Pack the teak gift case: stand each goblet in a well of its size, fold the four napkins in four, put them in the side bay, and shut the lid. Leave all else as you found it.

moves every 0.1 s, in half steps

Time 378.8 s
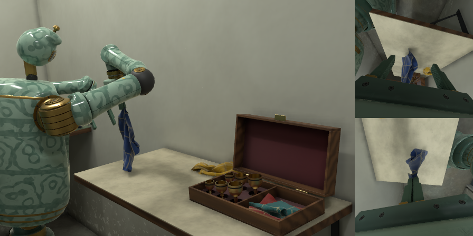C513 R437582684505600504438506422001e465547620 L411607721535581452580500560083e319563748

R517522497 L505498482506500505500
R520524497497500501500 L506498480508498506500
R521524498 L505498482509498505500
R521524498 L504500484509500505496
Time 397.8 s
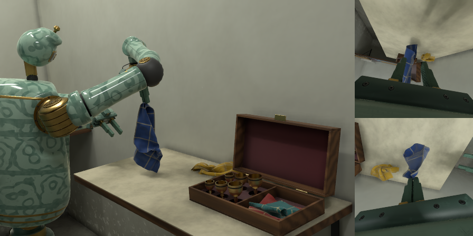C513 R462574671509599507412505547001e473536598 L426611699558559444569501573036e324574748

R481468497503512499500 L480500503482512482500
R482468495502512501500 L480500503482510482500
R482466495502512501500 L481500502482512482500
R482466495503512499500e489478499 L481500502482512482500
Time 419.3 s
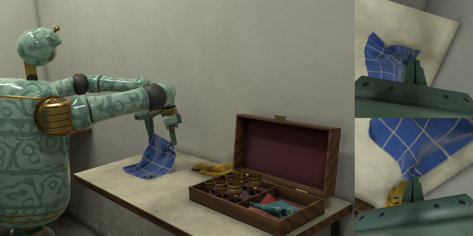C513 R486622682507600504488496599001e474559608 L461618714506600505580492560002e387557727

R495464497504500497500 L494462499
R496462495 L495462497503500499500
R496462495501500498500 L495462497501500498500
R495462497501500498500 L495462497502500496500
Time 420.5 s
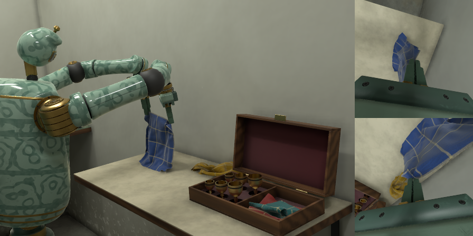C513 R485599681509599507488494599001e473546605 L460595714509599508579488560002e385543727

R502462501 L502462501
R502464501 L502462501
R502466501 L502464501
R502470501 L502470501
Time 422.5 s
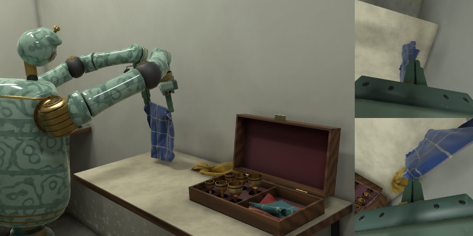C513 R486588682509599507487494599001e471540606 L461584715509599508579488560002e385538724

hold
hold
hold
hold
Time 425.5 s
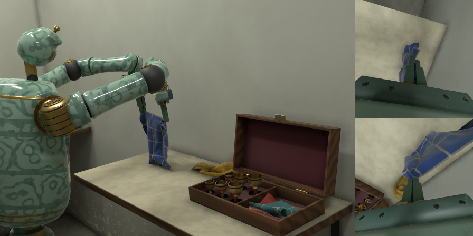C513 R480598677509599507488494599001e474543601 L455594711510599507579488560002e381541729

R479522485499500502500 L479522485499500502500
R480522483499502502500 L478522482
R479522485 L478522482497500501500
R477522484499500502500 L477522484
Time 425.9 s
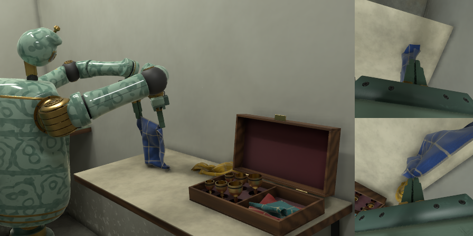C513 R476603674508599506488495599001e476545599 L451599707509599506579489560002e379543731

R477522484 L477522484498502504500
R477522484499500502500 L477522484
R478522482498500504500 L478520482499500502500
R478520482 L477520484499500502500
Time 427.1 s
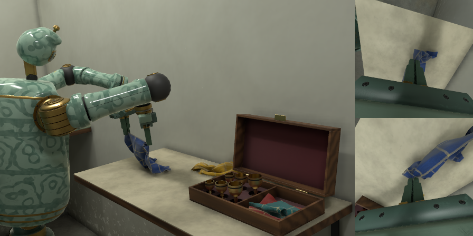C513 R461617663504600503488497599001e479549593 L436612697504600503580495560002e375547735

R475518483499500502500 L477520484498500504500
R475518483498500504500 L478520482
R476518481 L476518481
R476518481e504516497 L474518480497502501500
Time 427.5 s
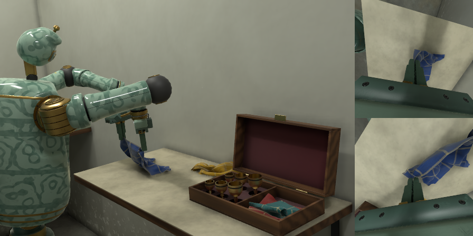C513 R456621660502600502488498599001e479551592 L432617693503600502580496560002e374548736

R476516481497500501500 L474516480496500503500
R475516483 L475516483
R475514483499500502500 L475514483499500502500
R474516480 L474514480
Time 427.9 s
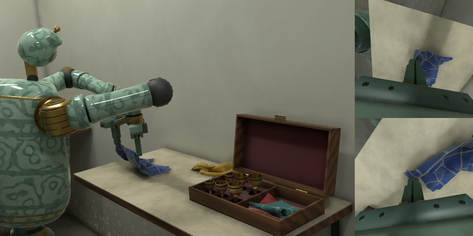C513 R451624656501600501488499599001e480553591 L426620689502600501580498560002e373550737

R476514481499500502500 L476514481
R480512486 L480512486499500502500
R485508490 L487508491
R490504493 L490504493
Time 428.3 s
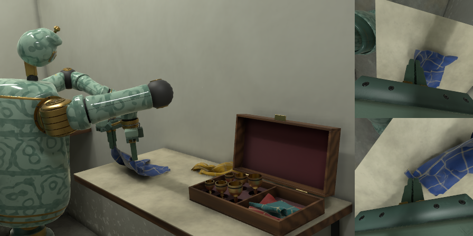C513 R447627653501600500488500599001e480554591 L422623686501600500580499560002e373551737

hold
hold
hold
hold
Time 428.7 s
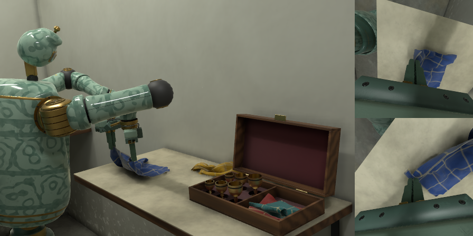C513 R447627652501600500488500599001e480554591 L422623686501600500580499560002e373551737

R501500503 L502500501
R503500504 L504500502
R506500505 L508502506499502502500
R510502507 L512502508498502504500
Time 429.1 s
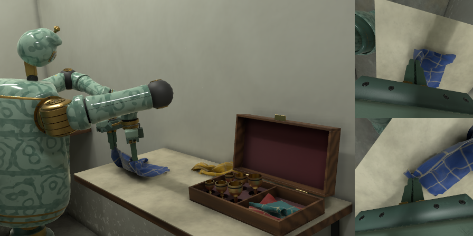C513 R448628653501600500488500599001e480555591 L423624687500600500580500560002e374552737

R514504512499502502500 L515502510498500504500
R516504513 L516502513
R515502514500500500500 L518504514499500502500
R515502514 L518504514496500503500
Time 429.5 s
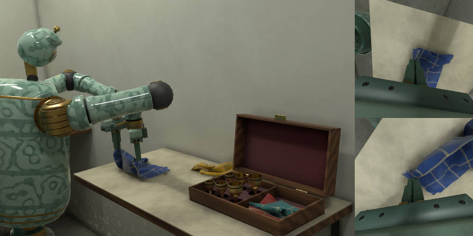C513 R451629656500600500489500599001e480556592 L426624689498600499580502560002e375553737

R516504513 L519504512496502503500
R516506513 L519506512498502504500
R516506513 L517506511498500504500
R515506514 L516508513
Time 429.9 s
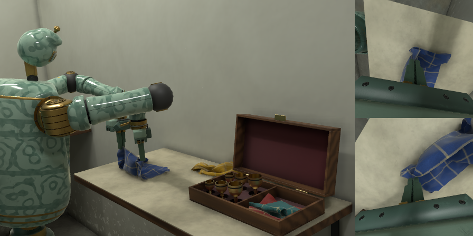C513 R455630659500600500489500599001e480557594 L431626692495600496580506560002e376555736

R513506514 L518508514499500502500
R513508514 L517510511498500504500
R514510512 L518510509
R514510512 L517510511498500504500
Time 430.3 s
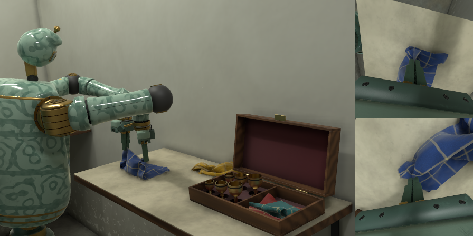C513 R458632662500600500488500599001e479559595 L435628695493600495580509559002e378557735

R514508512 L517510511
R512508511 L515510510497500501500
R512510511 L515510510497500501500
R512512513 L517510511498500504500
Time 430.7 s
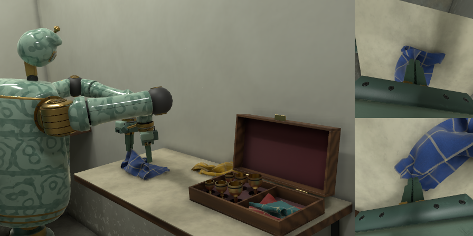C513 R461634665500600500488500599001e479561597 L438631697491599493580511559002e380560734

R512512513 L517512511498500504500
R512510511 L515514510498500504500
R511510510 L515512510
R511510510 L515512510499500502500
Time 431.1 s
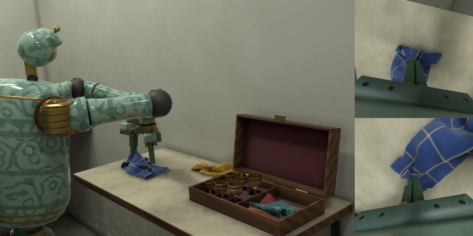C513 R463637667500600500489500599001e478563599 L442634699489599492579514559002e383562732

R511510510500500500500 L515514510496500503500
R511510510 L514514507496500503500
R511512510 L516514508
R511512510 L515514510499500502500
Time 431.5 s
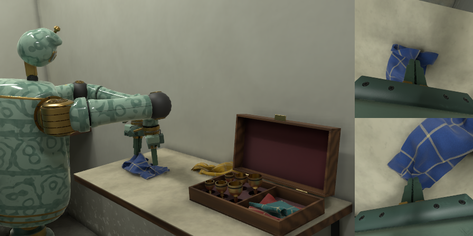C513 R466639669500600500488500599001e478566601 L445637701487599490579516559002e385566730

R511512510 L513514509498502504500
R509512509 L513514509498500504500
R509510509 L514514507498500504500
R509510509 L514516507
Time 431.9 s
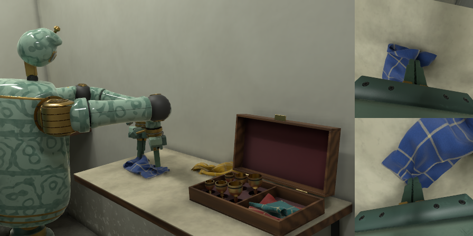C513 R468642672500600500488500599001e477568602 L449640703484598488579520558002e389569726

R507512508 L514516507
R507512508 L512518508500500500500
R506510505 L510516507499500502500
R506508505 L509512505
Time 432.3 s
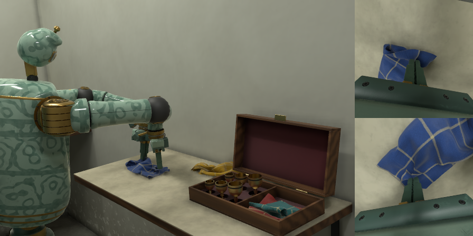C513 R469645673500600500488500599001e476570604 L451644705483598488579521558002e391572723

L507508504
R501502503 L504506502
hold
R500500500
L500498500
hold
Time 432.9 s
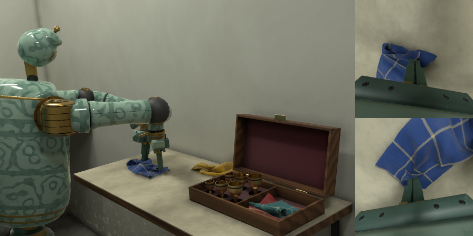C513 R470646674500600500488500599001e476571605 L452645705483598488578521558002e392573722

hold
hold
R500500500
R504500502 L501500503
R504502505 L503502504498500499500
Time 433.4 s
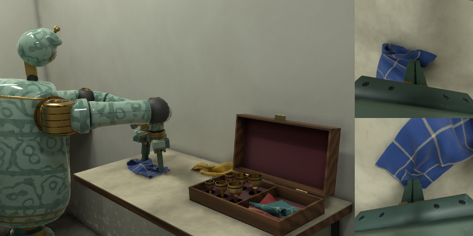C513 R471646674500600500488500599001e475571605 L452645706483598488579521558002e392573722

R506502505 L503502504
R509502505 L502502505
R509500505498500499500 L500502504
R507500504 L501504503
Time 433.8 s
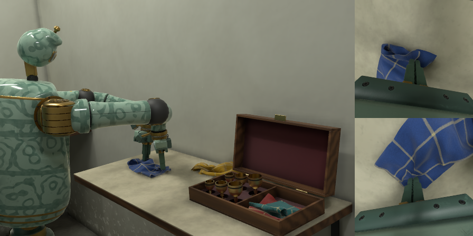C513 R473647676500600500488500599001e475571606 L453646707484598487579521558002e392574722

R503500504 L501502503
R502502501
hold
hold
R500498500
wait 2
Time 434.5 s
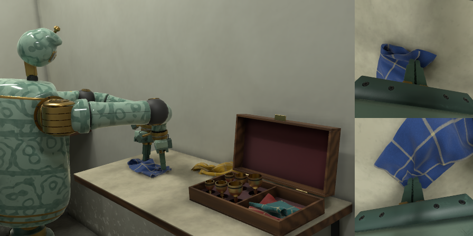C513 R473647676500600499488501599001e474572607 L453646707484598487579521558002e392574721

hold
R500500500 L498502499
R500504500 L498506499
R498506499
R498506499 L500500500
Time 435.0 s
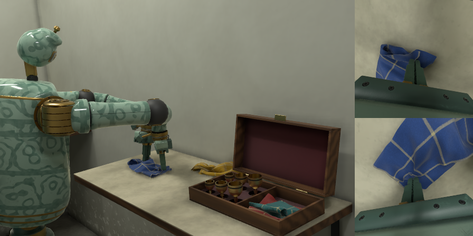C513 R473648676500600500488500599001e474572607 L453647707484598487579521558002e392575721

L500500500
hold
R498500499
hold
R501502498
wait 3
L497502501
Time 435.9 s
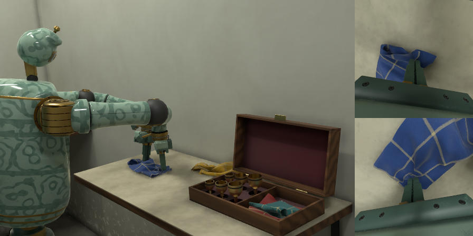C513 R473648676500600500488500599001e474572607 L453647707484598487579521558002e392575721

L494500504
L493500505
R498500499 L493500505
L494500504
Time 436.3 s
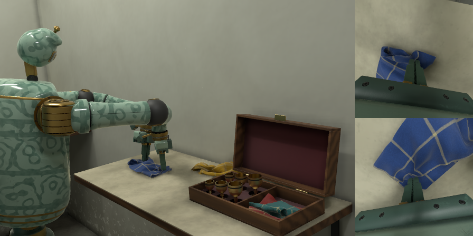C513 R473648676500600500488500599001e474572607 L452647708484598487579521558002e391574723

L494500504
R500502500 L493500505
L493502505
L493502505
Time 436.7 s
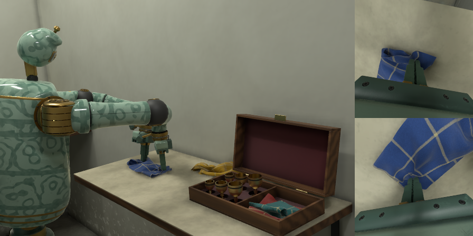C513 R473648676500600500488500599001e474572607 L451647709484598487579521558002e390574724

L494502504
L494500504
L491500504
L493500505
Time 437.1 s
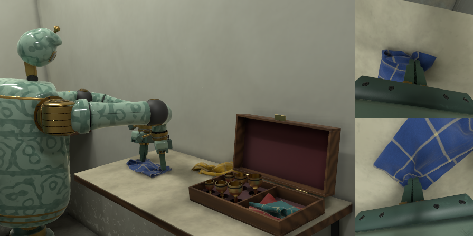C513 R473648676500600500488500599001e474572607 L449647710484598487579521558002e389574725

L493502505
hold
hold
hold
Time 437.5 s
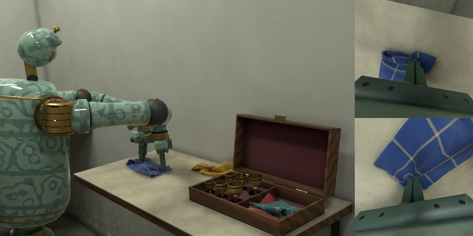C513 R473648676500600500488500599001e474572607 L449647711484598487579521558002e388574726

hold
R499498497 L498498499
R499496497 L498494499
R497492496 L497490496501498498500
R494486495 L496484495
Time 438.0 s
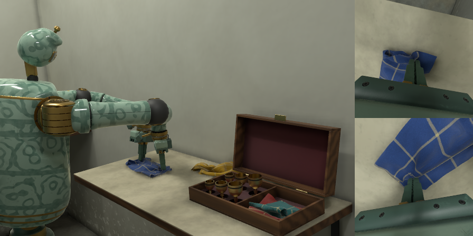C513 R473647676500600499488501599001e475572606 L448646711484598487578520559002e387574727

R492482494 L494478495504500497500
R492480494500498500500 L494474495504500497500
R492480494 L494476495504500497500
R491480495 L494476495502500496500
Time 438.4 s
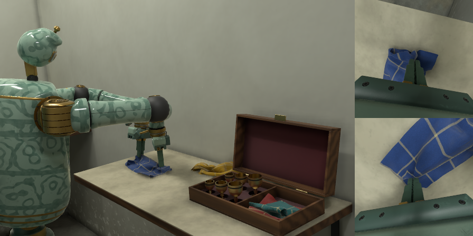C513 R471643674500600500488500599001e476569605 L447641710487599490579517559002e386570729

R492480494 L492476494502500496500
R490480493 L491476491504500497500
R491482491 L489478490504500497500
R488484492 L489480490502500496500
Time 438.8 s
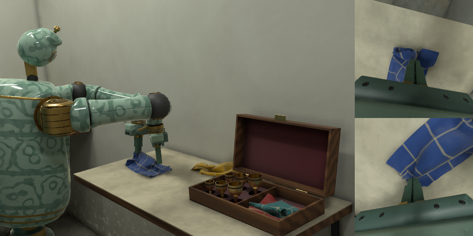C513 R469639673500600500487500599001e476566603 L445636708489599492579513560002e383567731

R488484492 L487480491
R487484491 L487480491501500498500
R488482489 L486480488
R488482489 L486482488503500499500
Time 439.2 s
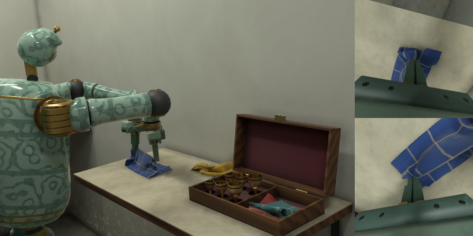C513 R467635671500600499488501599001e477564602 L443632706491599493579512560002e381564733

R487484491502500501500 L486480488504500497500
R487484491 L485480490502500496500
R487484491 L485480490
R487484491 L488480489501500498500
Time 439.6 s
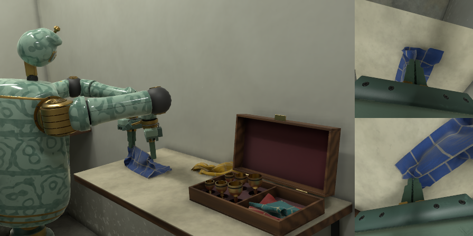C513 R464632669500600500487500599001e478561600 L440628704493600495579509560002e379561735

R488484489 L488482489
R488484489 L486482488502500496500
R486484488 L486480488
R485484490 L488480489502500496500
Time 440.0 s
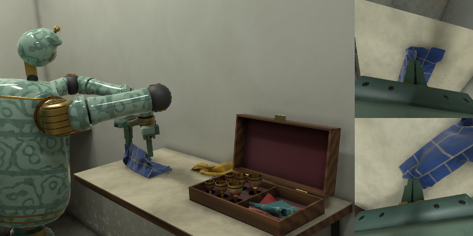C513 R462629667500600500487500599001e478559598 L437625702495600496579507560002e376558736

R486484488 L487480491
R486484488 L487480491503500499500
R488484492 L490482493
R491488495 L497486496
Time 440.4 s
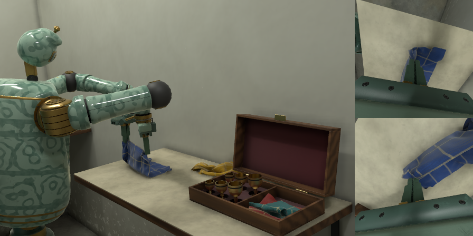C513 R459625665500600500487500599001e478556597 L435621700496600497579505561002e375554737

R502496501 L507494504
R512502508 L512504511499500502500
R514506512 L516508513
R514506512 L518508514497500501500
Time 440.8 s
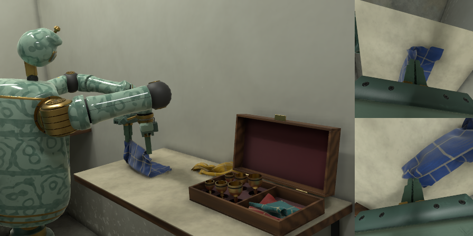C513 R461626666499600500487500599001e478556598 L437621702495600497579506561002e376555736

R517506511 L518508514497500501500
R517506511 L516510513499500502500
R514508512 L516510513499500502500
R512508511 L516512513498500504500
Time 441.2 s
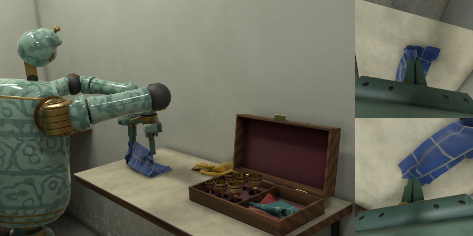C513 R464628669499600500487500599001e478558599 L442624705493600495579509561002e379557735

R513510509 L514514512
R513512509 L513514509499500502500
R512512508 L513514509497500501500
R510512507 L512516511496500503500
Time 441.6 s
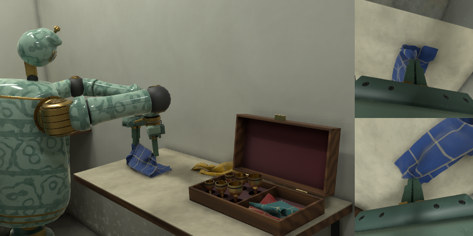C513 R467631671499600500487500599001e477560601 L445627707491599493579512560002e381560733

R512514508 L512518511
R512514508 L513516509499500502500
R512514508 L513516509498500504500
R510514507 L512516511
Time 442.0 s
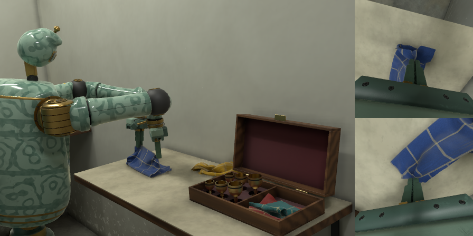C513 R470633673499600500487500599001e477563603 L447631709489599491579514560002e384564731

R510514507 L512516511499500502500
R510514507 L512518508498500504500
R508514506 L510520507
R508516506 L510520507499500502500
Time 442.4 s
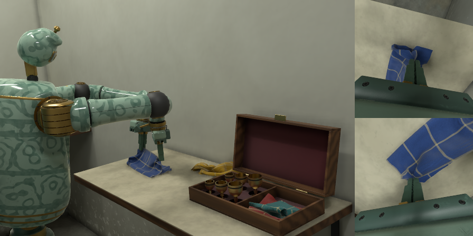C513 R472637675499600500487500599001e476565604 L450635711486599490578517560002e387567728

R506516505 L508520506499500502500
R507518504 L508520506498500504500
R507518504 L508520506
R506518505 L508522506497500501500
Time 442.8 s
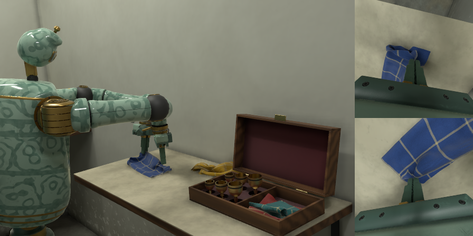C513 R474641676499600500488500599001e475568606 L452640713484598489578519560002e390571725

R506516505 L508520506497500501500
R506516505 L506520505499500502500
R505516503 L504520505
R504514502 L504518502
